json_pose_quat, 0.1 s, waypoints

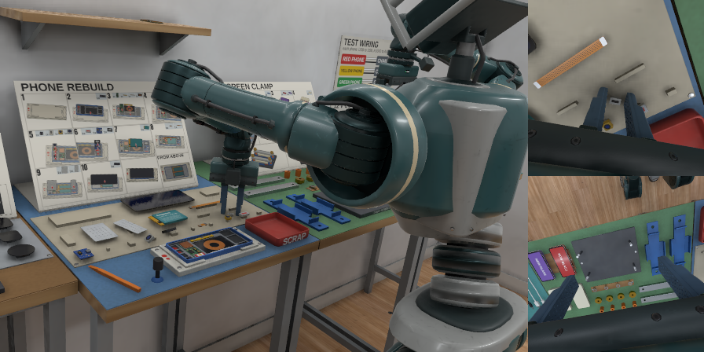R 312 -272 271, 0 0 -100, 0 100 0, 110. L 472 86 14, 0 -1 -100, -70 -72 1, 24. Base. Camera -346 793 460, 68 -67 -31, -67 -73 11
{"right": {"position": [0.312, -0.272, 0.271], "rotation": [0.000, 0.000, -1.000, 0.000], "gripper": 0.110}, "left": {"position": [0.472, 0.086, 0.014], "rotation": [0.004, 0.927, -0.376, 0.000], "gripper": 0.024}, "base": [0.000, 0.000, 0.000]}

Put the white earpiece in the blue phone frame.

{"left": {"position": [0.471, 0.086, 0.014]}}
